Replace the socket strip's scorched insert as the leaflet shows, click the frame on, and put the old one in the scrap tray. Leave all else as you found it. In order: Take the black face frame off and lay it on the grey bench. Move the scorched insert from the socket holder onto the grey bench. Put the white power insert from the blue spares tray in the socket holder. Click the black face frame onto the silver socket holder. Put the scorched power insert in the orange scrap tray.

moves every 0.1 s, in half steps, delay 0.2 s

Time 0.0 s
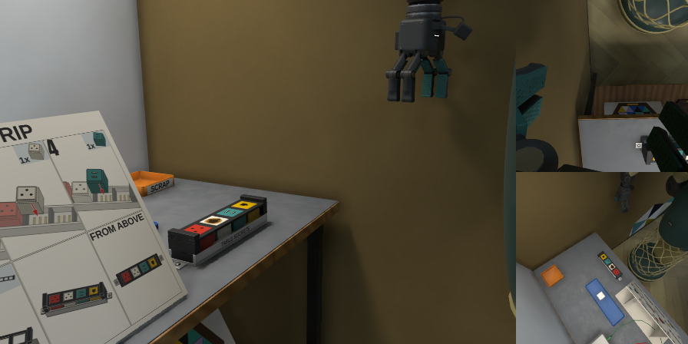C514 R576520474500600500426500433112e602367407

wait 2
R497500500
R494502502499502498500e496502505
R490504503500506497500e493504510
R485506503500506497500e491504511
R481508504500508497500e488504514
R475510503500510497500e486506518
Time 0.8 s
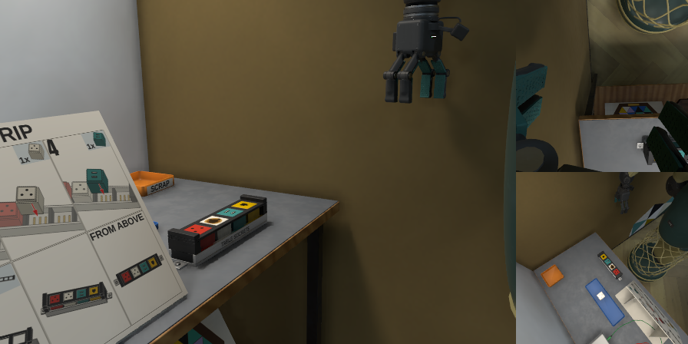C514 R574521475501600500424501435112e600367409

R471512504499510496500e482508520
R467514506499512496500e480510524
R462516505500514497500e479510525
R461518504502516496500e478512528
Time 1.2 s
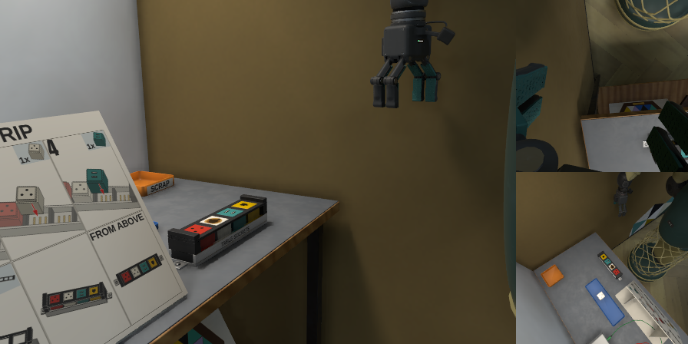C514 R569523476504600499419503441112e596369413

R455518503501516494500e478514531
R450520502501518494500e474516533
R445524502502520496500e473518534
R443526499503520498500e472520537
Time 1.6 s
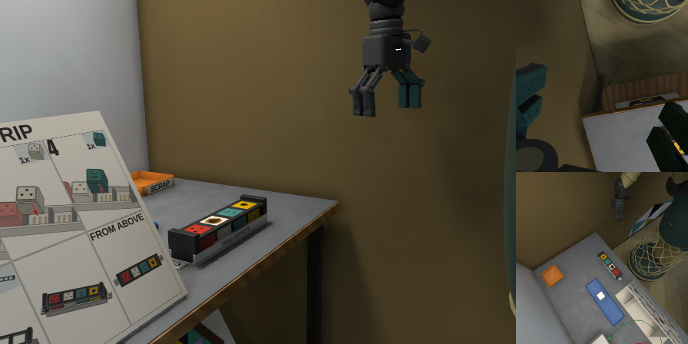C514 R560527477508600499413507451112e590373419

R442526498503520498500e474520536
R438526495503522498500e472522537
R435530492504522499500e471524538
R434530491504522499500e471524538
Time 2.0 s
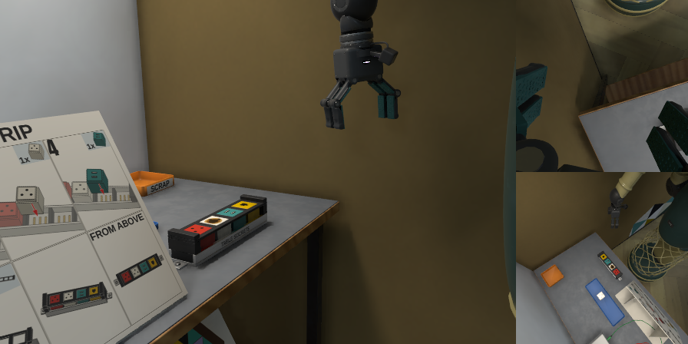C514 R547533477512599500407511466112e583377427

R432530487506524501500e471526538
R430530484504526502500e472528537
R428530482504524502500e474530536
R430528481504524502500e474530536
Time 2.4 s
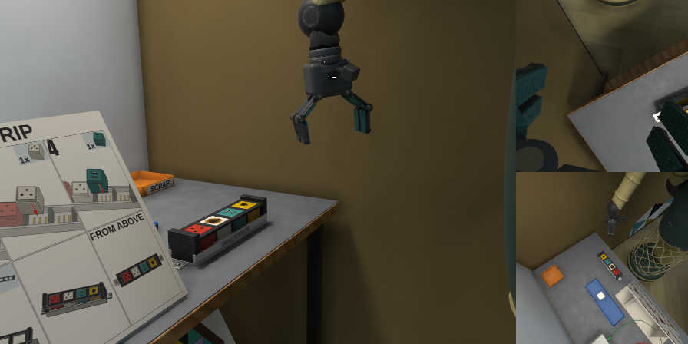C514 R532540474513599501402513484112e576383435

R430528478503526505500e474530536
R430526478502526506500e476530535
R434524476502526506500e477530534
R435524475502524506500e479530532
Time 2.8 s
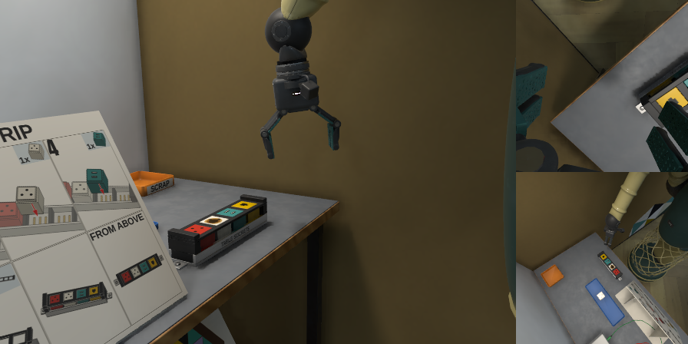C514 R516546470511599502401511504112e570391442

R438522475502524506500e479530530
R441520476502524506500e481528526
R444518476500522507500e483528524
R447516477500520507500e485526523
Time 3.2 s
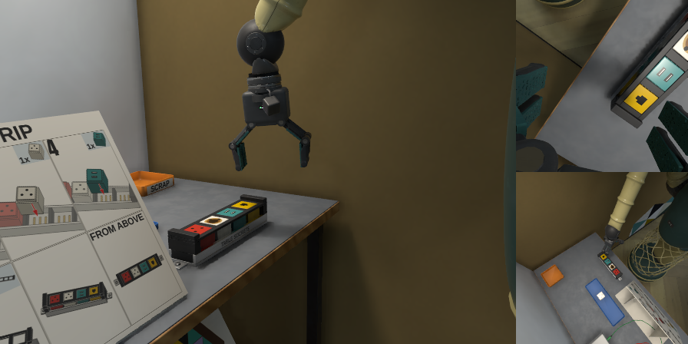C514 R502551465508600502403508523112e565397448

R453514479500520507500e486524522
R459510480500518507500e488522518
R463508480499516506500e490520517
R467508484499514506500e490518514
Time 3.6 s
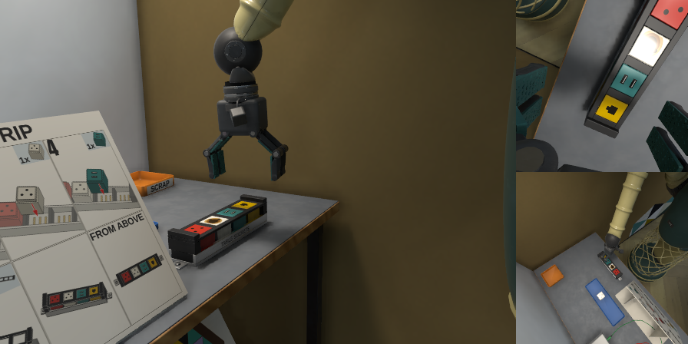C514 R490554461504600501408503538112e561403453

R472508485498512504500e491516511
R477506489500510503500e493512510
R483502493500508503500e496510508
R488502494500506503500e499506506
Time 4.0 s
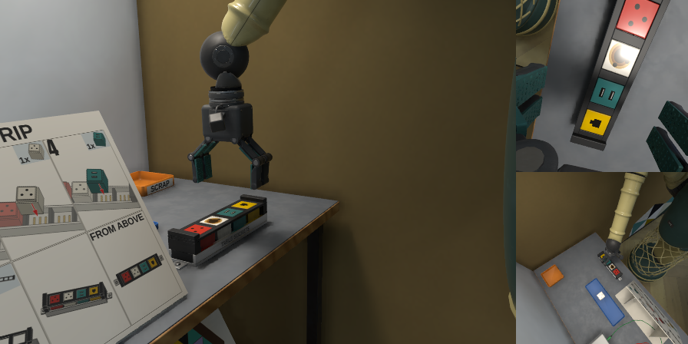C514 R484556457501600500412501548112e559406455

hold
hold
R499516498500500500469
R498534497
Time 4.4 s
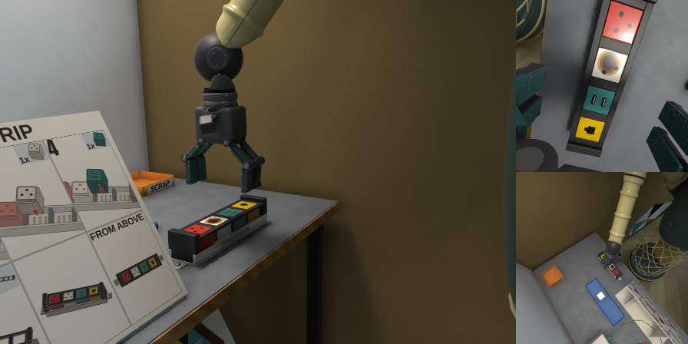C514 R481556456500600500414500551112e559407456

R497544495500498500500
R498544497
R499536498
R502524499e487516507
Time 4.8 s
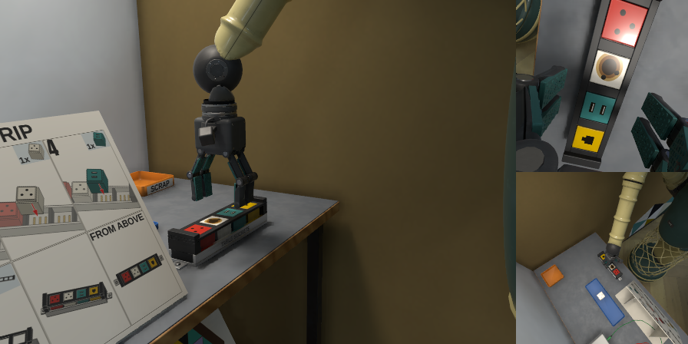C514 R481564456500600500414500550081e553412456

R502512499e495510506
hold
R500500500
hold
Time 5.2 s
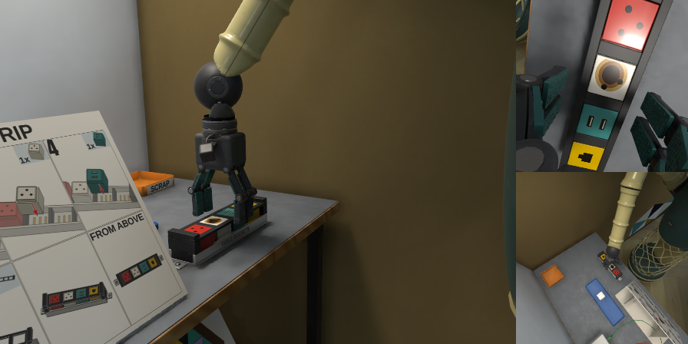C514 R481569456500600500414500550081e552414456

R500500500500500500460
R500500500500500500460
R500500500500500500460
R502500499500500500460
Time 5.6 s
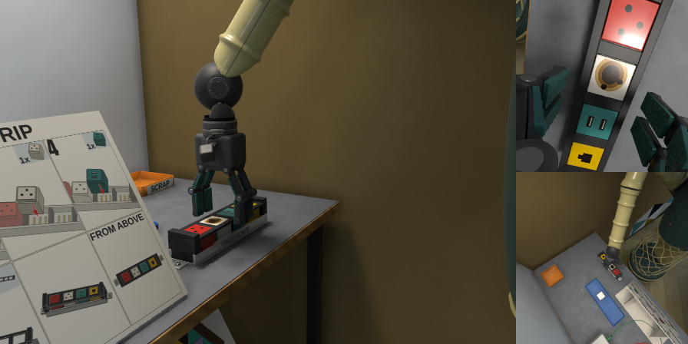C514 R481569456500600500414500550070e552414456

R502498499500500500490
R500492500500500500490
R500484500500500500490
R500474500
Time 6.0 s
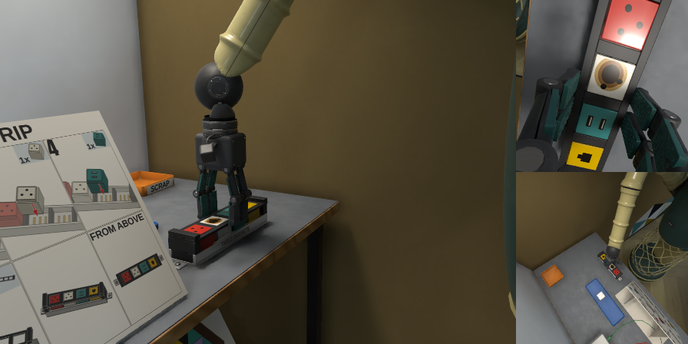C514 R481568456500600500413500550057e552414456

R497468507
R486470525
R475474545
R464486567e507526541
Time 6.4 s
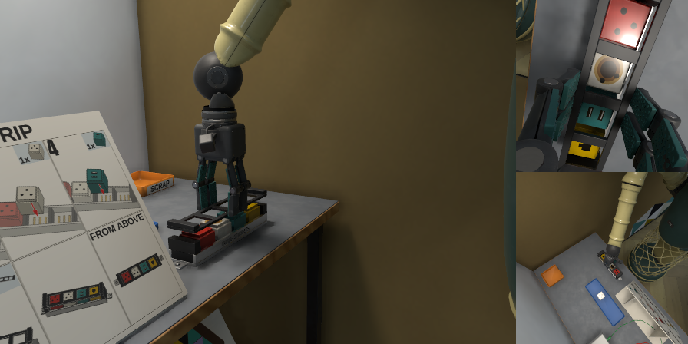C514 R480563457500600500413500550057e555411457

R458498579e501540549
R456508583e494548543
R457518580e487552537
R468542558e478556528
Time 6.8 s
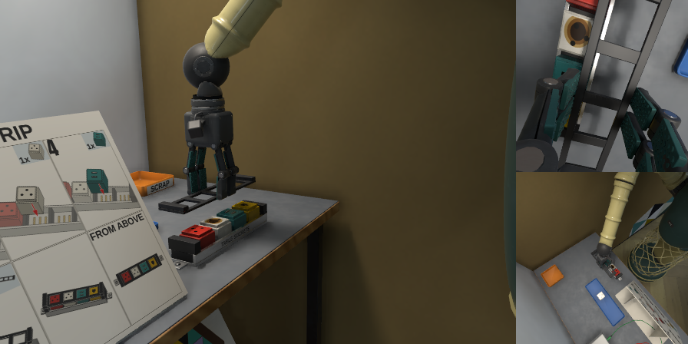C514 R472560472500600499413500550057e556419467

R482566533e471556518
R492568513e473548510
R498558501e478536504
R500540497e483524500
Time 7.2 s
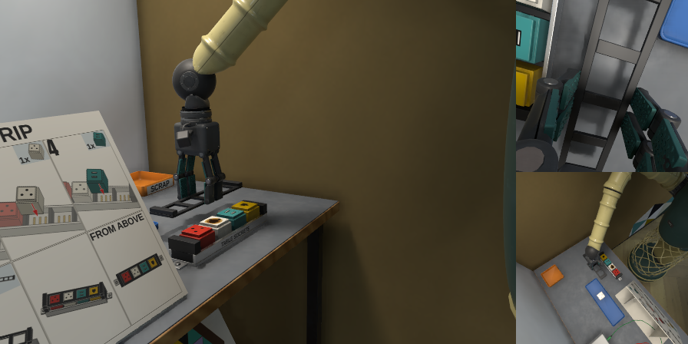C514 R466571483500600499413501550057e551432472

R500528497e488516501
R502512499
R502504499
hold
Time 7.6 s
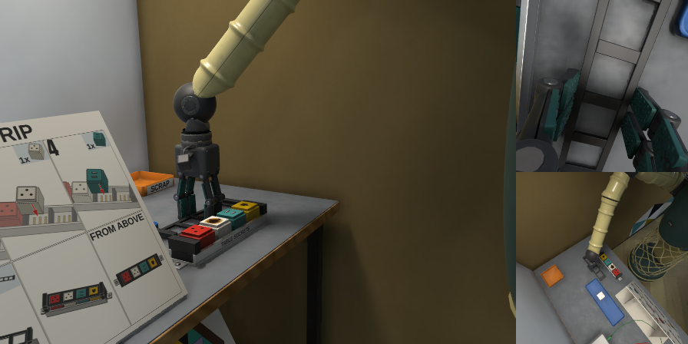C514 R466579483500600500414500550057e548435472

hold
R500500500
hold
hold
hold
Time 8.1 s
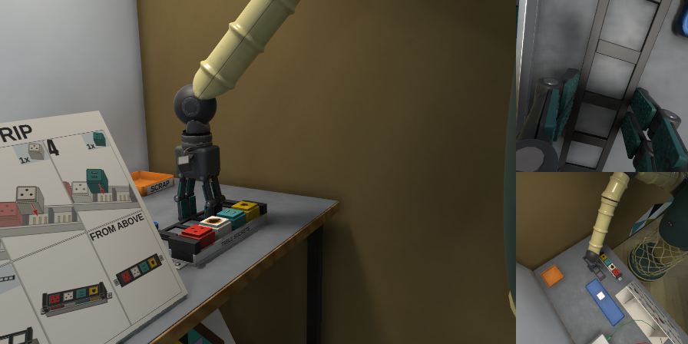C514 R466579483500600500414500550057e548435472

R500500500500500500518
hold
hold
hold
R500490500
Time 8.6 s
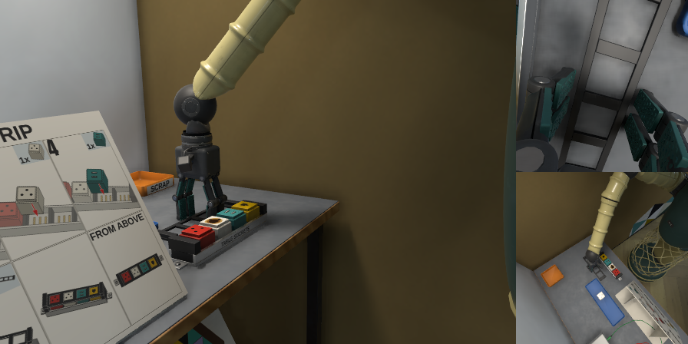C514 R466579483500600500413500550075e548435472

R499470498
R499446496
R503428490
R510428476500500500495e526448484
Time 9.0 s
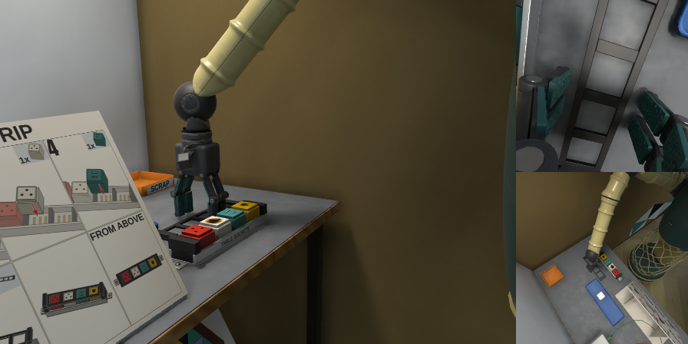C514 R466575483500600500413500550075e550431471

R519448444e519448474
R528472419e506450461
R531490409e498458452
R530498407e494464450
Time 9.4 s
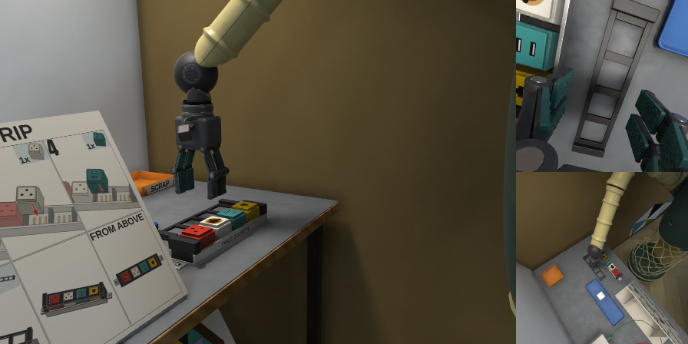C514 R469562474499600500413499550070e554419465

R530504412e491472453
R527514424499500498500e485482459
R517536448e477506475
R507548475
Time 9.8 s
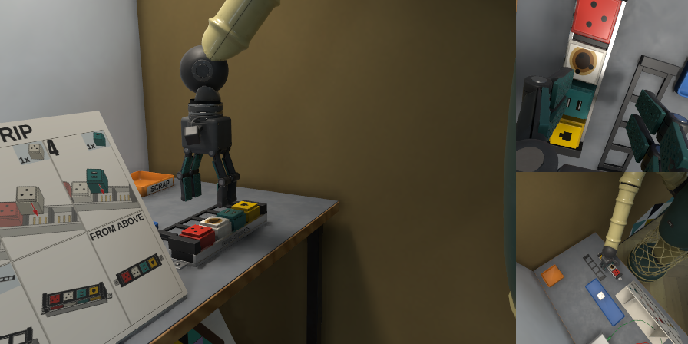C514 R476562455499600501413499550070e552412454

R503544493
R500526500
R502510499
hold
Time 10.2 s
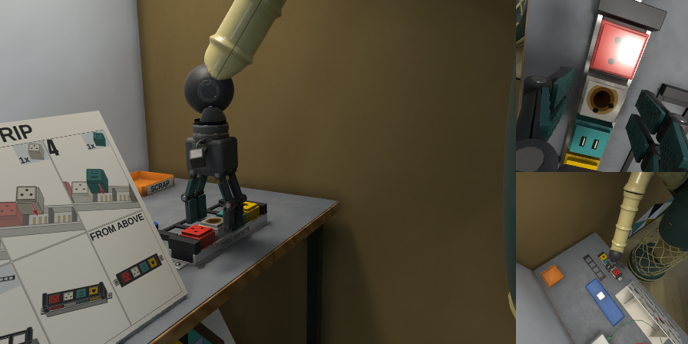C514 R477571450500600500413500550070e547416452

hold
R500500500500500500460
R500500500500500500460
R500500500500500500460
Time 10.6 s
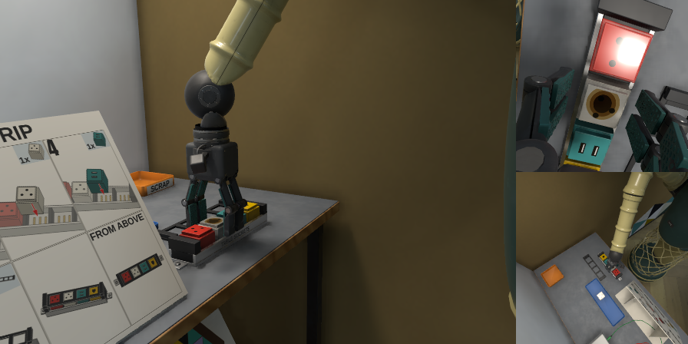C514 R478572450500600500413500550070e547417452

R500500500500500500460
R500500500500500500490
R500482500500500500490
R500458500500500500490
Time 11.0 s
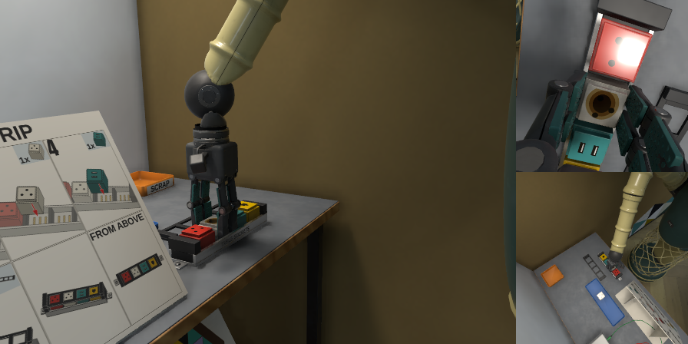C514 R477572450500600500413500550044e547417452

R496436505502500506500e535458497
R486424515505500514500e543450494
R466440539508500521500e531462492
R445468564513500528500e513484493
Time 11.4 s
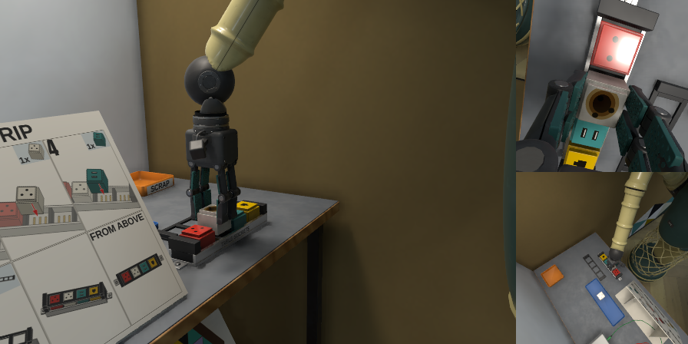C514 R477562451497600501413497550044e554408451

R433490578513500528500e494504499
R431500582511500526500e483516500
R431502582510500517500e481532518
R432502581
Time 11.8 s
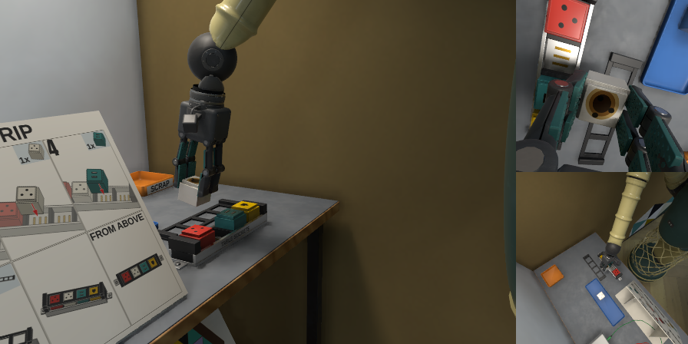C514 R465555465478597509416477549044e554408452

R432506581500500493500
R435510581494500482500
R442528571489502474500
R455550557486502470500e456624549
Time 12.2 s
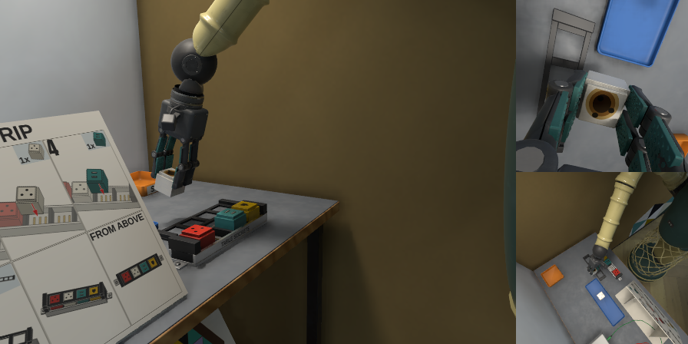C514 R450556483478597511416476548044e550423464

R473564534488500477500e459612532
R488564514493500483500e468584513
R498548501497500492500
R500532497
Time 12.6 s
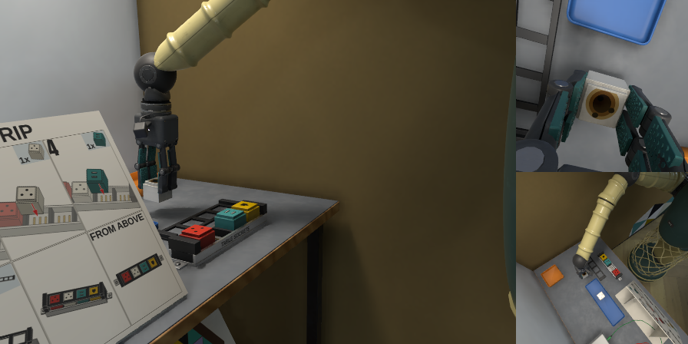C514 R442567494498600501414498550044e541447472

R502516499
R502506499
hold
hold
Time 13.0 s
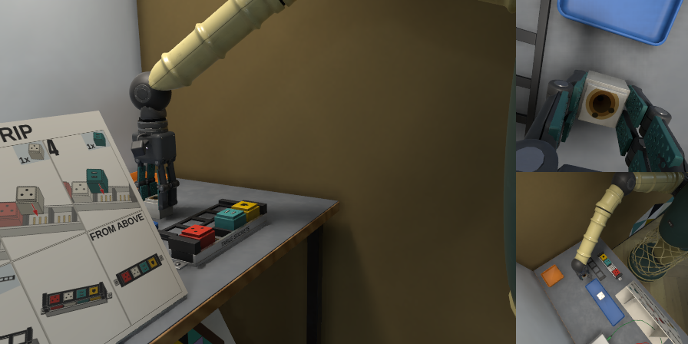C514 R442573494500600500414500550044e540450472

R499502498500500500522
hold
hold
hold
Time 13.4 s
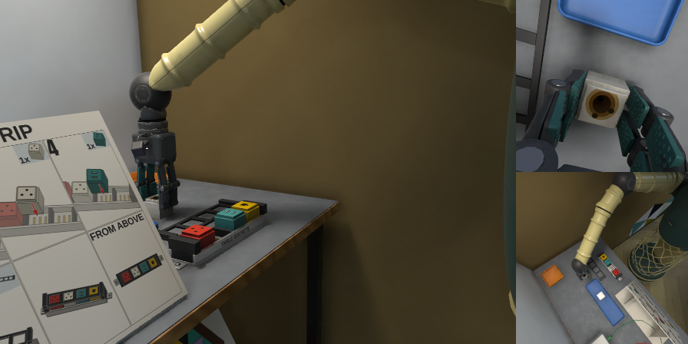C514 R441573494500600500414500550066e540451472

R500488500
R500464500
R500450500501496502500
R499456498506484508500
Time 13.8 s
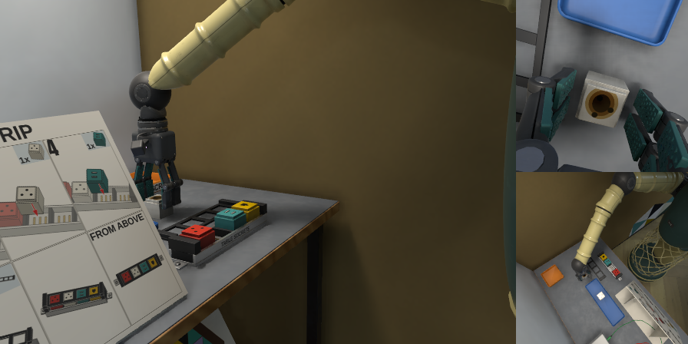C514 R441570494500600500414500550066e540448471

R498474497509474513500
R495482496512470516500e525466507
R495484493512470516500
R494482492512470516500
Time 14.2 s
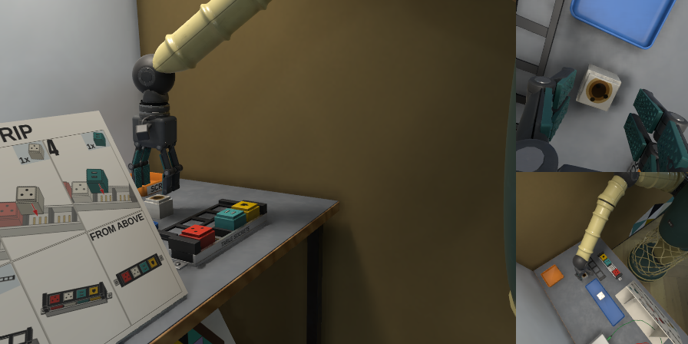C514 R441563493491599506407489535066e545440471

R495484489513470515500
R493488487513470515500
R492490486515470514500
R491490487517470513500
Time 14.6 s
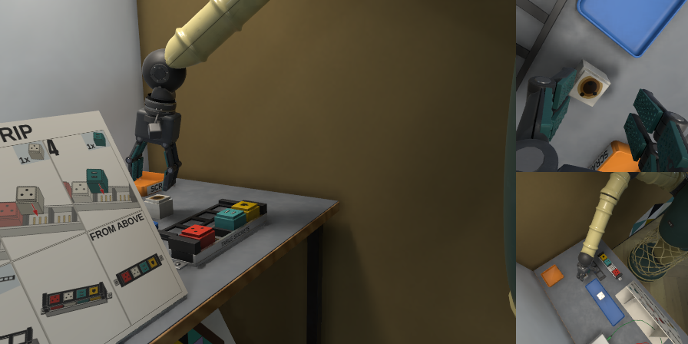C514 R439560491477597511404476511066e548433471

R491494484518470514513
R491496484518472514500
R491496484518472512500e492476469
R491496484518472512500e489478464
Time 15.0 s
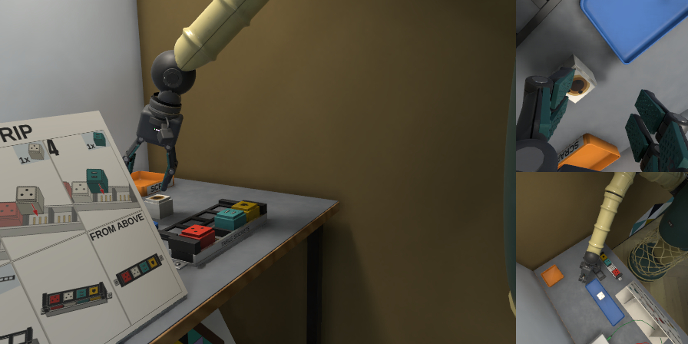C514 R437559488464592517407466485080e548427465

R490498483517474510500e484480457
R493498483518474504500e484486460
R491496484517474500500e486490470
R491500484515474497500e491498484
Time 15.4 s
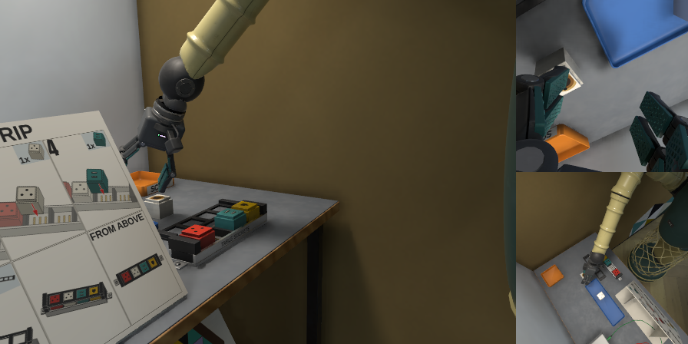C514 R435558484454586521415464461079e545423457

R491500484514474495500
R493500483514474495500
R493500483514474495500
R493500483513474493500
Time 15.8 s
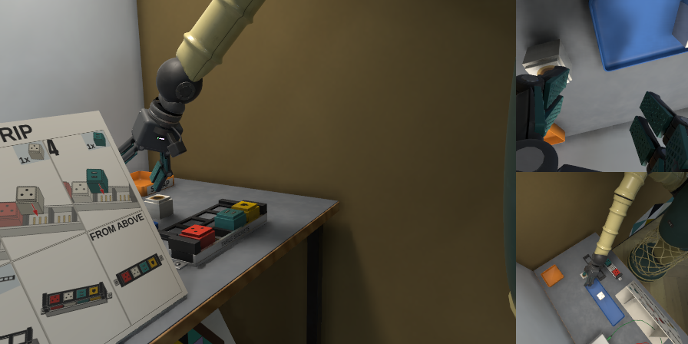C514 R434558481452585521424472441079e543423455

R491500484513474493500
R491500484514474495500
R493498483514472495500
R492498481514474495500
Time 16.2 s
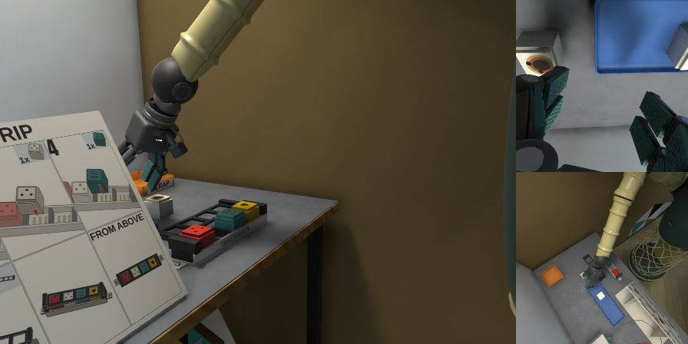C514 R432558477452585520437482425079e543424456

R492498486514474495500e504506512
R494498485514474495500
R494500485514474495500
R492500481514474495500
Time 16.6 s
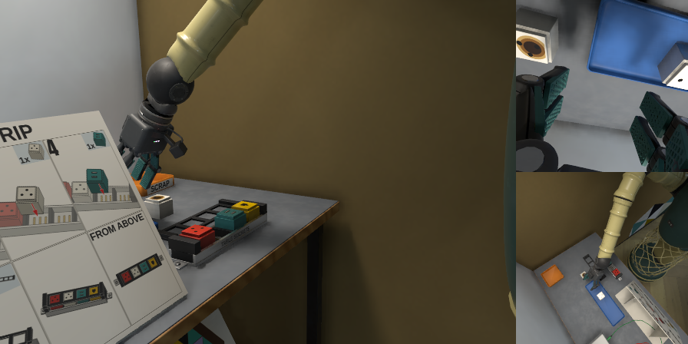C514 R430558474451585519453493412079e544425458

R491500484514474495500
R491500484514474495500
R493500483512474496500
R493498483514474495500e506512518
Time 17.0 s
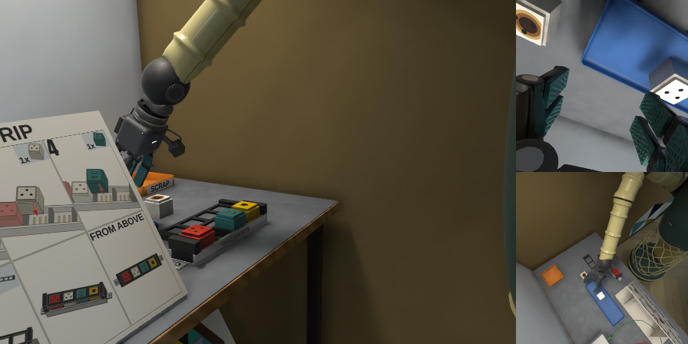C514 R428558470451585518472505404079e544427459

R493498483514474495500e504510517
R491500484514474495500e499508508
R491500484514474495500e499510508
R493500483513472493500e501512512
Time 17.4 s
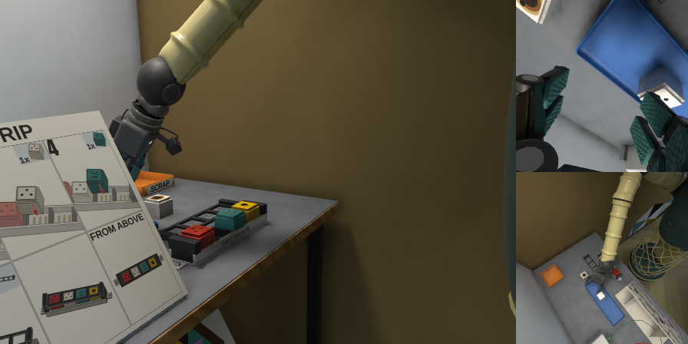C514 R427558466451585517492516402079e544429461

R494500485511474492500e504516519
R494498485511474487500e507526530
R493500483508474484500
R493502483507472483500
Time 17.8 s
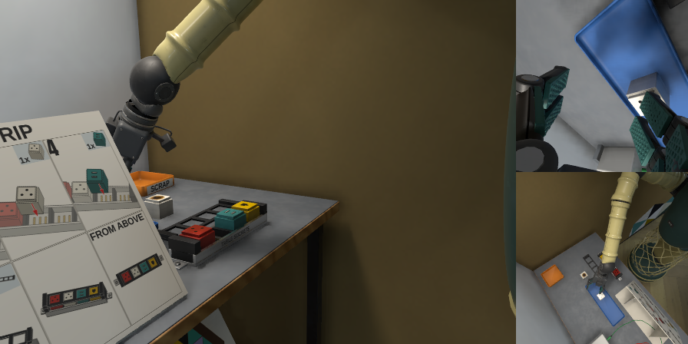C514 R425557463453587515514525404079e545433466

R491500484506472481500
R493500483505472479500
R494502482504472478500
R493502483504470478500
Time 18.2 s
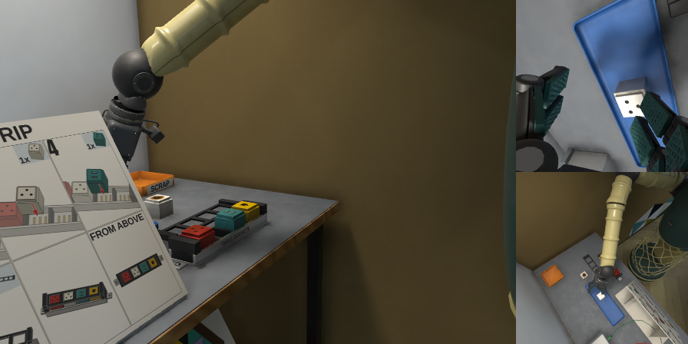C514 R423557459464593511538525411079e544441472

R493502483502470479500
R493500483502472479500
R493502483500470480500e480540497
R494504482500470480500e479542495
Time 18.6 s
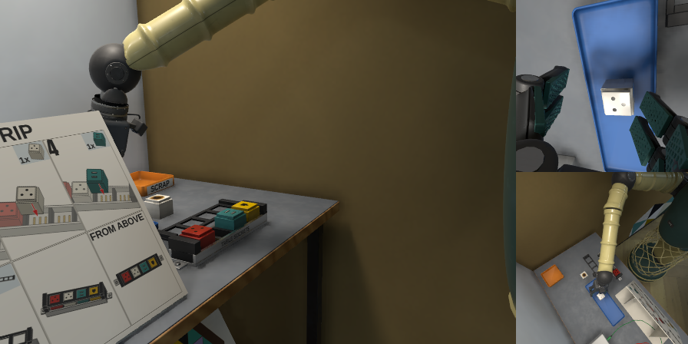C514 R422558456478597506561519423079e541450472

R494504485500470480500
R493504483499470481500
R494508482497472482500
R494514482497478485500
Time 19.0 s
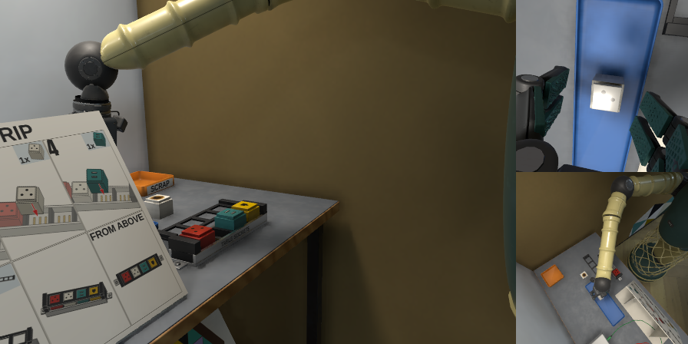C514 R420558452492600502579507439079e535459470

R495514486499486491500
R497508492499492496500
hold
hold
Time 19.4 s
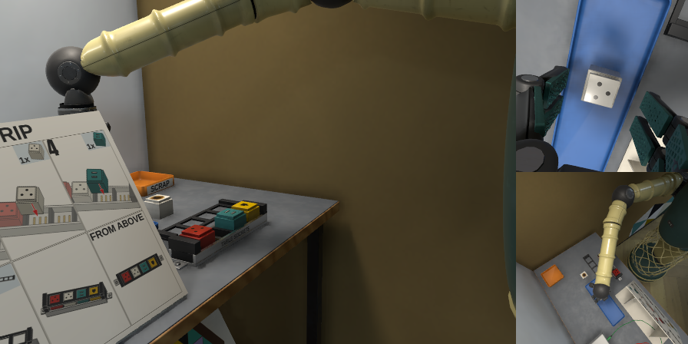C514 R419561449500600500586500450079e531464467

hold
R500516500
R500530500
R499538498
R497538500e494526499
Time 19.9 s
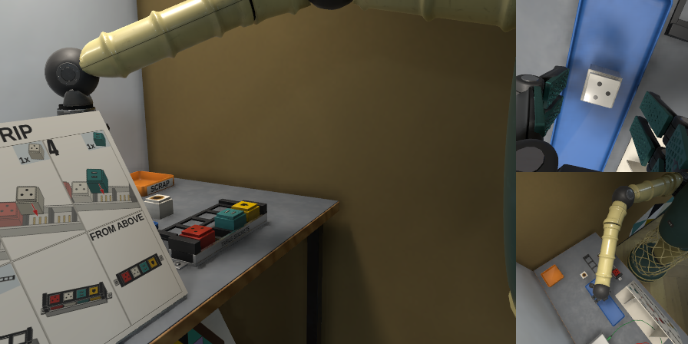C514 R419563449500600500586500450079e531466466

R499532498e496524501
R500524500e494516499
R500510500e497506500
Re497502500
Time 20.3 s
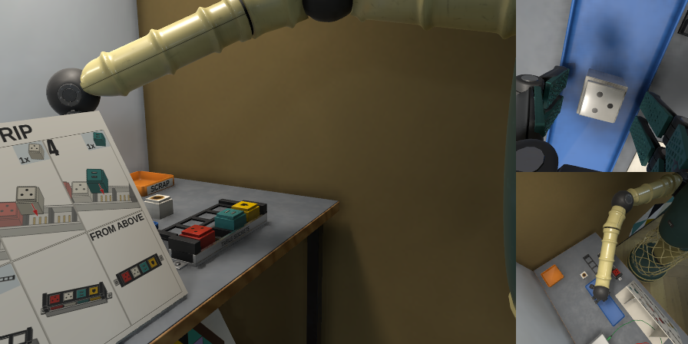C514 R419571449500600500586500450079e530471466

hold
hold
R500500500501500502460
R500500500501500502460
R500500500500500500460
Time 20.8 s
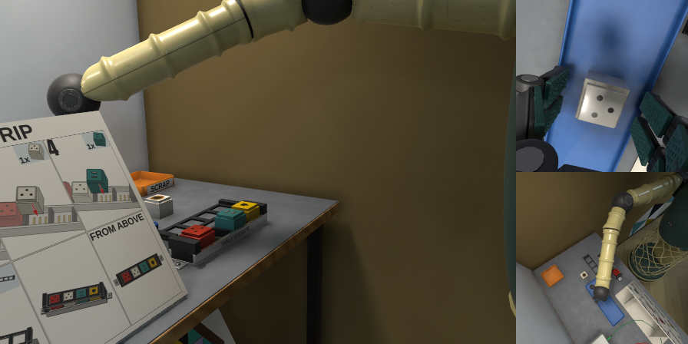C514 R419572449500600500586500450079e530471466

R500500500500502500460
R500500500500500500460
R502500499500500500490
R500486500500500500490
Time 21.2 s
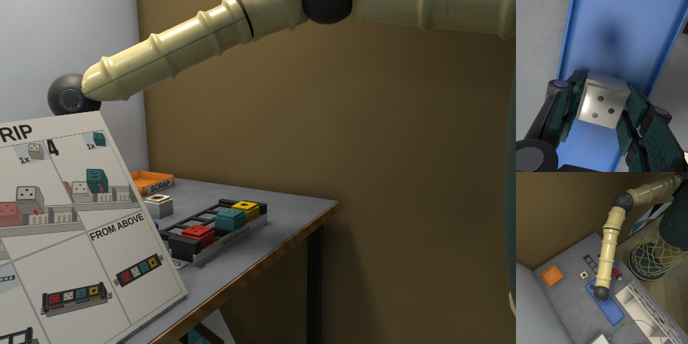C514 R419572449499600500586501449044e530471466

R500462500500500500490
R507436503
R519418506e523450518
R540426515499500498500
